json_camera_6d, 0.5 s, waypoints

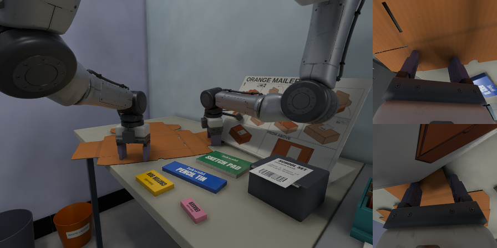R 113 61 787, 7 92 38, 9 38 -92, 65. L -169 102 622, -1 97 24, 99 3 -10, 67. Base. Camera 260, 1 -97 -23
{"right": {"position": [0.113, 0.061, 0.787], "rotation": [0.993, -0.102, 0.053, 0.087, 0.375, -0.923], "gripper": 0.065}, "left": {"position": [-0.169, 0.102, 0.622], "rotation": [0.103, -0.238, 0.966, 0.995, 0.032, -0.098], "gripper": 0.067}, "base": [0.000, 0.000, 0.000]}

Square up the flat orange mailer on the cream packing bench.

{"right": {"position": [0.115, 0.060, 0.790], "rotation": [0.997, -0.073, -0.024, 0.007, 0.402, -0.916], "gripper": 0.028}, "left": {"position": [-0.167, 0.114, 0.619], "rotation": [0.095, -0.233, 0.968, 0.995, 0.023, -0.093], "gripper": 0.068}, "base": [0.000, 0.000, 0.000]}
